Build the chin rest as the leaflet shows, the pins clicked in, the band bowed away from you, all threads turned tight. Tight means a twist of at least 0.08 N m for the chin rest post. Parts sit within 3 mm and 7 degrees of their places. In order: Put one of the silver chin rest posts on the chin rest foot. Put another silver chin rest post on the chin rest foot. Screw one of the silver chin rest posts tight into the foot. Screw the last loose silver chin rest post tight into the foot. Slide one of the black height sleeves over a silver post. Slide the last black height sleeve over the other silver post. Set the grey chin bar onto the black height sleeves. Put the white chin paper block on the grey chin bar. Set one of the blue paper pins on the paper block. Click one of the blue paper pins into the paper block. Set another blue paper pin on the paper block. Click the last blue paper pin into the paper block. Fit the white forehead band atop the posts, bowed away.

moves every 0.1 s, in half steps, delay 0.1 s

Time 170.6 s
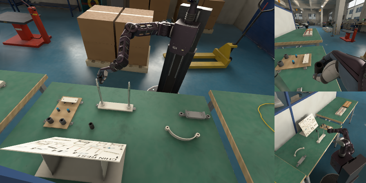C547 R444641408466576445414498552017t514523605i518551605m504553606r492534555l482532550e491588482

R500396460503480499500
R500398460503478499500
R500400458504478500500
R501400456503478499500
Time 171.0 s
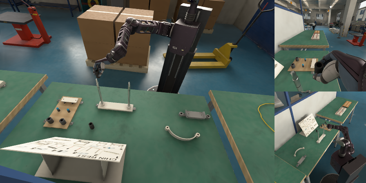C547 R443622400474578443408498539017t514523605i518551605m504553606r492534555l482532550e493579481

R504402455503478499500
R507406454500478500500
R510412456500478500500
R511418459500480500500
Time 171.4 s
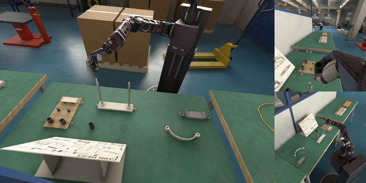C547 R444603391483579441403498525017t514523605i518551605m504553606r492534555l482532550e497573476

R511428463499484502500
R510456476499490502500
R504482491
hold
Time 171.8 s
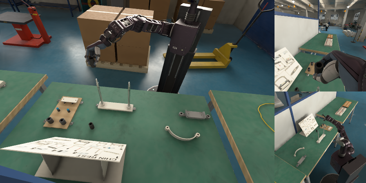C547 R446592385489579439401498516017t514523605i518551605m504553606r492534555l482532550e503570469

hold
hold
R504502500
R504516500e503514499
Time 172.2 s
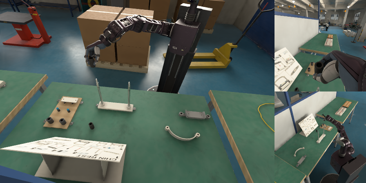C547 R445592385489579439401498516017t514523605i518551605m504553606r492534555l482532550e503571468

R504534502e503532499
R504548502e500548500
R502550501e497552501
R504548502e497548501
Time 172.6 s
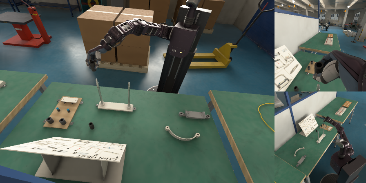C547 R445599385489579439401498516017t514523605i518551605m504553606r492534555l482532550e504576468

R504536502e501544498
R504518502
hold
hold
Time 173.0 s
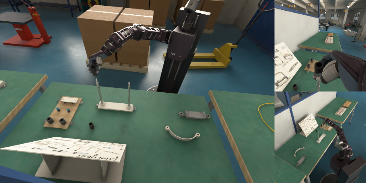C547 R445606385489579439401498516017t514523605i518551605m504553606r492534555l482532550e503584468

hold
hold
R504510500
R504520500
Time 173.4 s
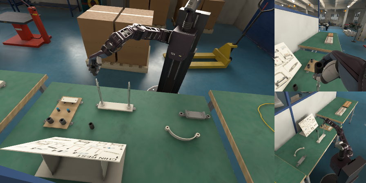C547 R445606385489579439401498516017t514523605i518551605m504553606r492534555l482532550e503584468

R504526502
R504524502
R504514502
hold
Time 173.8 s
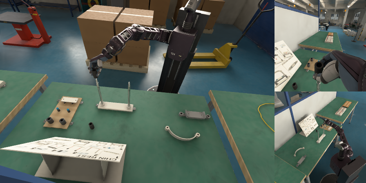C547 R446611385489579439401498516017t514523605i518551605m504553606r492534555l482532550e502585470

hold
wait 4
R506498501
hold
R504498502
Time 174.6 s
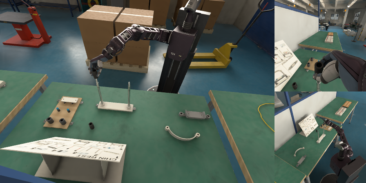C547 R446611385489579439401498516017t514523605i518551605m504553606r492534555l482532550e502585470

hold
hold
R502510501
R500522500
R499536502
